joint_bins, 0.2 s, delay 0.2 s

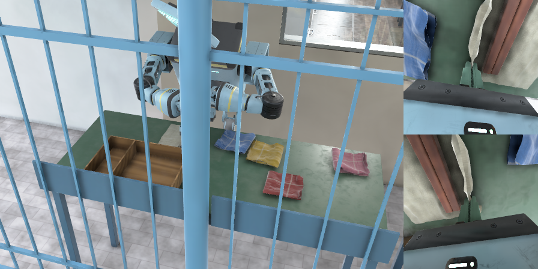R joints 116 -3 -83 66 84 -95 -111, 539 68 18, -3 1 -100, 1 100 1, 2. L joints 115 27 -85 121 83 -96 92, 406 72 20, 6 0 -100, -2 -100 -1, 2. Torso joints 343. Base. Camera 2002 533 1170, -78 -23 -58, -28 96 0

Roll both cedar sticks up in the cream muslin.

126 138 134 140 130 134 129 0 138 117 121 121 136 122 132 0 128 128 128 128
